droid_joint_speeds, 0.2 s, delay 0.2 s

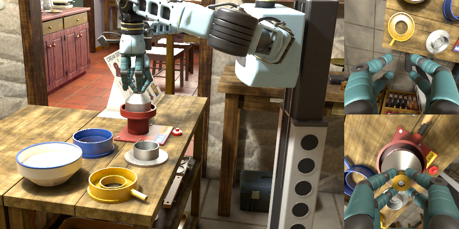R joints 79 47 -82 104 -97 91 36, 468 -180 188, 0 0 -100, -93 -36 0, 11, tips 19 -14 130, 19 13 130, -19 13 130, -19 -13 130. L joints 115 62 -100 107 104 -98 135, 446 274 329, 0 0 -100, 0 -100 0, 29, tips 19 22 131, 19 -22 131, -19 -22 131, -19 23 131. Torso joints 692. Base. Camera 342 1397 631, 0 -94 -33, -100 0 2

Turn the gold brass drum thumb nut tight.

[-0.03, 0.00, 0.04, 0.00, -0.02, 0.02, 0.76, 1.00, 0.000, 0.000, 0.000, 0.000, 0.000, 0.000, 0.000, 0.000, 0.000, 0.000, 0.000, 0.000, 0.00, 0.00, 0.00, 0.00, 0.00, 0.00, 0.00, 0.74, 0.000, 0.000, 0.000, 0.000, 0.000, 0.000, 0.000, 0.000, 0.000, 0.000, 0.000, 0.000, 0.000, 0.000, 0.000, 0.00]
